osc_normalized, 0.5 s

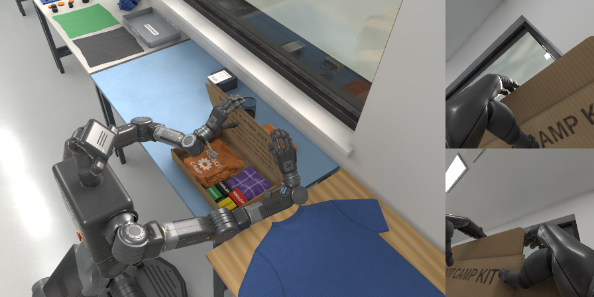R 659 -146 357, 32 94 11, -21 -4 98, 62, tips 30 12 124, 18 89 126, 4 90 125, -12 92 122, -27 93 108. L 627 31 376, 98 1 -17, -17 0 -98, 96, tips 15 12 123, 22 -105 124, 4 -106 125, -13 -107 122, -28 -105 102. Base. Camera -72 -850 1385, 39 55 -74, 82 -57 1

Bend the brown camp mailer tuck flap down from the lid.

[0.000, 0.000, 0.000, 0.000, 0.000, 0.000, -0.47, 0.000, 0.000, 0.000, 0.000, 0.000, 0.000, 0.000, 0.000, 0.000, 0.000, 0.000, 0.000, 0.000, 0.000, 0.000, 0.002, 0.007, 0.000, 0.000, 0.000, 0.000, -1.00, 0.000, 0.000, 0.000, 0.000, 0.000, 0.000, 0.000, 0.000, 0.000, 0.000, 0.000, 0.000, 0.000, 0.000, 0.000, 0.000, 0.000, 0.000]
